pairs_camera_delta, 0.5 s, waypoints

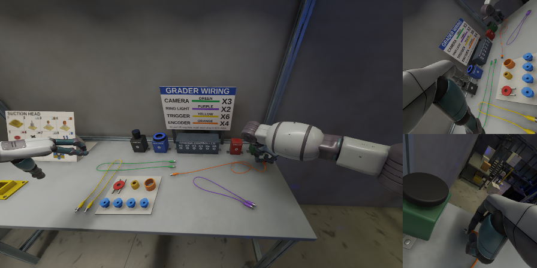R 361 165 780, 1 79 61, 99 9 -13, 0, tips 20 42 132, 27 69 135, 9 56 78. L -521 107 504, -5 53 84, -74 55 -39, 119, tips 21 14 152, 30 -130 154, 6 -130 154. Base. Camera 1493, 0 -82 -57

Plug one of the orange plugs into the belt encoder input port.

R: position x=-5 y=+25 z=-10 rotation rx=-2.2 ry=+2.3 rz=+1.1 thumb thumb_x=+3 thumb_y=+4 thumb_z=-1 index index_x=+1 index_y=-5 index_z=-3 middle middle_x=+0 middle_y=+0 middle_z=+0 | L: position x=+0 y=+0 z=-1 thumb thumb_x=+0 thumb_y=+0 thumb_z=+0 index index_x=+0 index_y=+0 index_z=+0 middle middle_x=+0 middle_y=+0 middle_z=+0 | base forward=+0 left=+0 turn_left=+0.0
